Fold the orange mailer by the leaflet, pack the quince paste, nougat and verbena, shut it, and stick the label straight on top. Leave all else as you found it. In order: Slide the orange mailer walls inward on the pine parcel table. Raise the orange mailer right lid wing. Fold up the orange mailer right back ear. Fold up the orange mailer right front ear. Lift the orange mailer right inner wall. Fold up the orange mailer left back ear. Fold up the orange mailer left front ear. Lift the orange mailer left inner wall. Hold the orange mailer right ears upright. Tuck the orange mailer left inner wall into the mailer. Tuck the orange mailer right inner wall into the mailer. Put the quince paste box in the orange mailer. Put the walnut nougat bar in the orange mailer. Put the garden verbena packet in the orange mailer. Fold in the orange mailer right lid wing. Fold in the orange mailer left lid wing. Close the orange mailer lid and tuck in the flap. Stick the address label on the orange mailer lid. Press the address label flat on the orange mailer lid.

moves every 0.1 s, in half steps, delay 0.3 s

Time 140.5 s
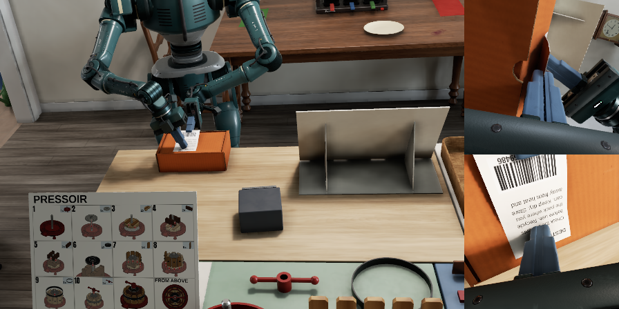C532 R437740653538592496592462491000e361691708 L438737673489515402498401485000e513699729

L506494541
L510492546
L516488542500500500528
L541470539e541484508
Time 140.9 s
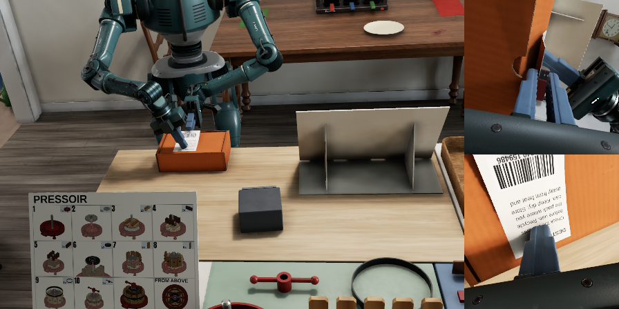C532 R437740653538592496592462491000e361691708 L438736677489515402498401485012e515699730

L564450538e563466508
L576440532e578458515
R500510500 L575442525e577458522
R500496504 L549462514
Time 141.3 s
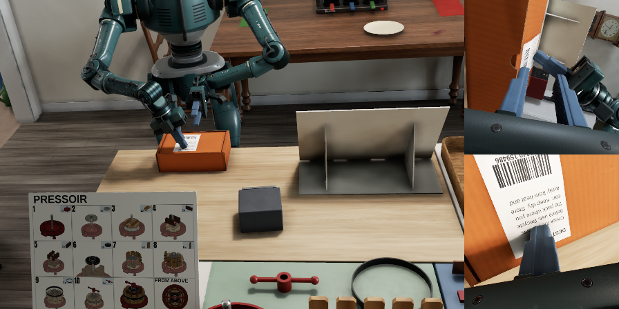C532 R437740653538592496592462491000e361691708 L447729687489516402498401484039e524696733

R500482513
R503480529
R505488543
R506504541
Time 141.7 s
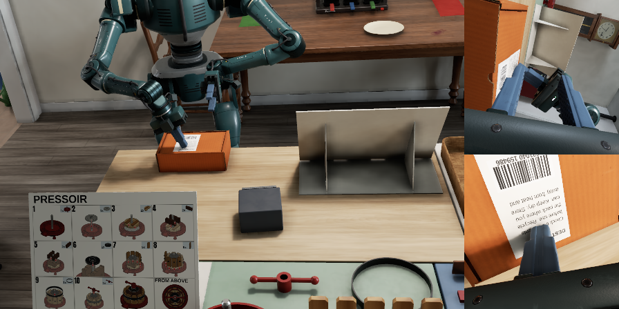C532 R437739654537593496592462490000e360691708 L458721691489516402498401484040e535690736

R503514529
R502524514
R500528504e498504504
R500518500
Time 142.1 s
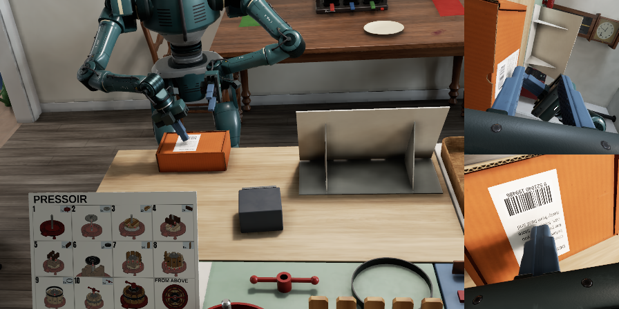C532 R438738663537593496592462490000e357693710 L457721690489516402498401485040e535690736

R499512502
R500496504
R502482510
R504478527
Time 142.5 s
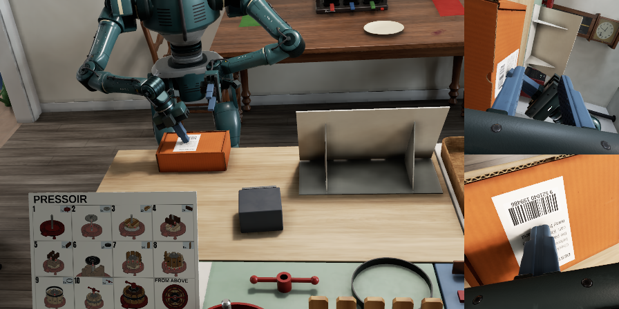C532 R438740663538592495592462490000e356693710 L457721691489515402498401485040e535690736

R503484542
R504502540
R503516529
R502526514
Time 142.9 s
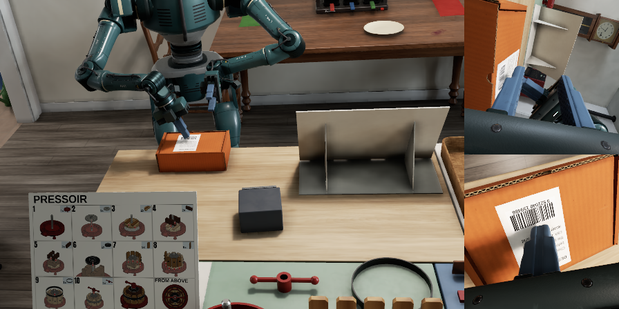C532 R438737667538593496592462490000e355693710 L457721690489516402498401485040e535690736

R500530504
R502520501
hold
hold
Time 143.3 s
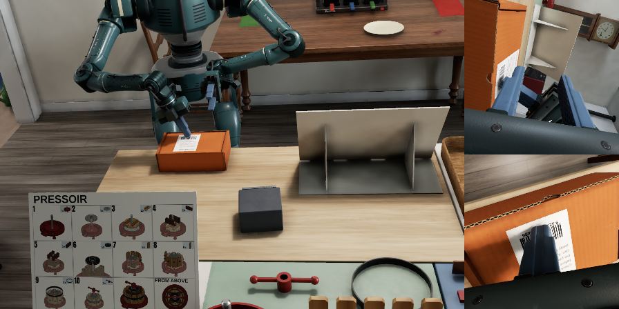C532 R438741672538593496592462490000e353695713 L457721690489515402498401485040e535690736

hold
R489476508502500505540
R476436512503500511540
R472408510502500510540
R471404512501500512540
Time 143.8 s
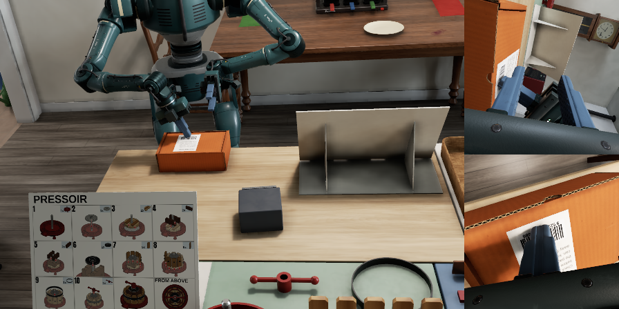C532 R438740673537593496592463490000e352695713 L457721691489515402498401485040e535690736

R471406512501500512533e490450479
R474412511502500510500e492450480
R483444507
R494482503501500503500
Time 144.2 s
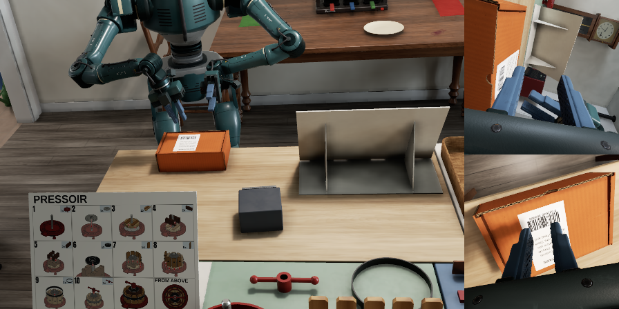C532 R433724675530595496595469490026e350688710 L457721691489515402498401485040e535690736

hold
hold
hold
hold
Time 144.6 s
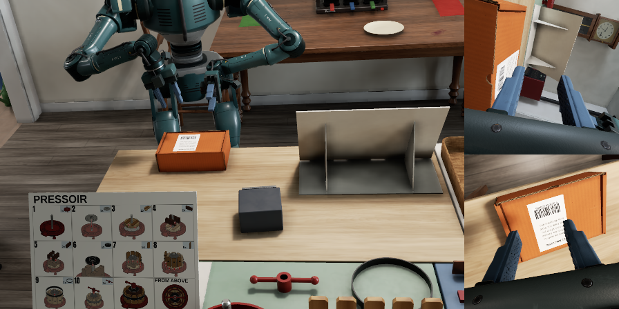C532 R429712677526597497596474490050e349681707 L457721690489515402498401485040e535690736

hold
hold
hold
hold
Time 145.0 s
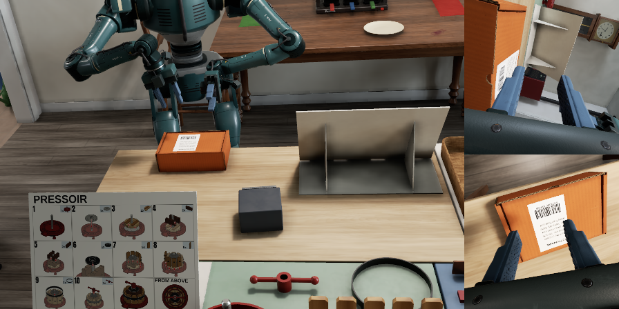C532 R429712677526597497596474490050e349681707 L457721690489516402498401485040e535690736

hold
hold
hold
hold
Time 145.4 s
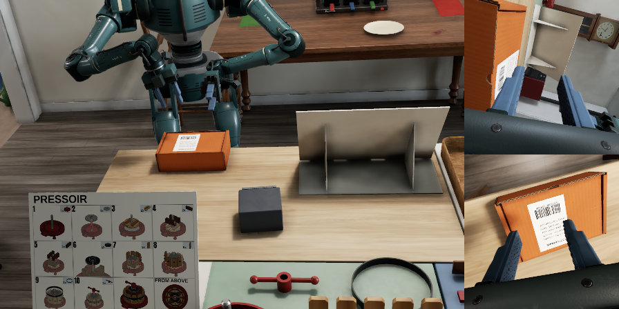C532 R429712677526597497596474490050e349681707 L457721690489516402498401485040e535690736

done
